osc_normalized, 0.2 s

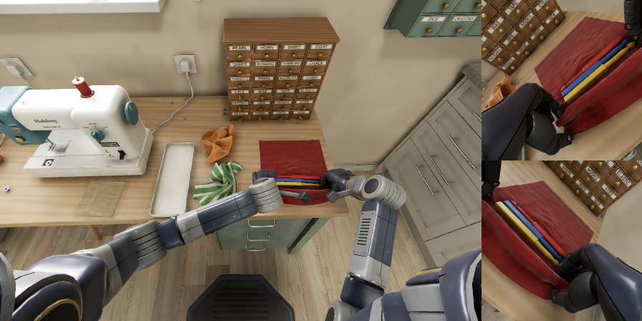R 434 -299 242, -1 0 -100, 98 19 -1, 23, tips 15 28 125, 21 66 126, 4 66 125, -12 66 122, -28 68 110. L 433 -91 242, 0 0 -100, -99 15 0, 14, tips 15 -26 124, 15 -66 125, 6 -44 74, -10 -40 66, -22 -39 59. Base. Head 0 55. Camera 103 0 904, 57 0 -82, 0 -100 0

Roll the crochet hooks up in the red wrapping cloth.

[0.000, 0.000, 0.000, 0.000, 0.000, 0.000, 0.43, 0.000, 0.000, 0.000, 0.000, 0.000, 0.000, 0.000, 0.000, 0.000, 0.000, 0.000, 0.000, 0.000, 0.000, 0.000, 0.000, -0.002, 0.001, 0.000, 0.000, 0.000, 0.95, 0.002, -0.082, -0.015, 0.012, 0.067, -0.015, 0.000, -0.004, -0.013, 0.000, -0.001, -0.013, 0.006, 0.000, -0.008, 0.000, 0.000, 0.000, 0.000, 0.000]
